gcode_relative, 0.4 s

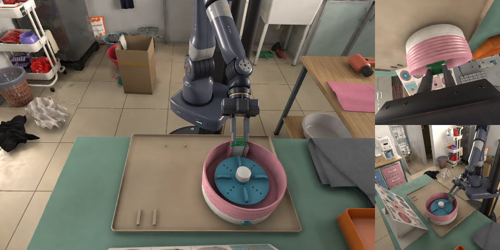R 357 334 127, 69 45 -57, -55 84 0, 27. Base. Camera 835 447 652, -59 -38 -71, -56 83 2

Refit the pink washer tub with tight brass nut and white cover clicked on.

G91 G1 X0.3 Y0.0 Z0.0 A0.0 B0.0 C0.0 S37.0
